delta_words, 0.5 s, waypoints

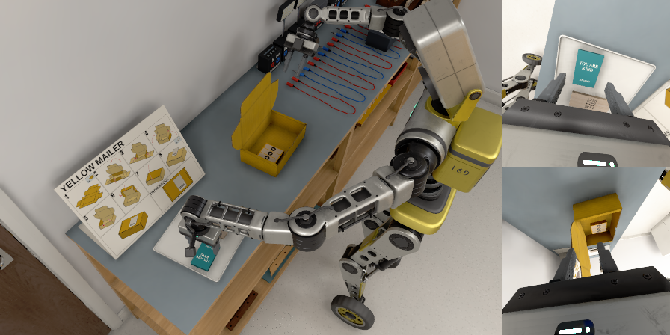R 147 970 1164, -34 75 -57, 86 0 -52, 40. L -145 1096 525, 0 100 0, -92 0 40, 74. Base. Camera 1184, 0 80 60, 100 0 0

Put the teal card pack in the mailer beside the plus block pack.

R right 0 L left 1 down 69 tipaway 0 B500500500
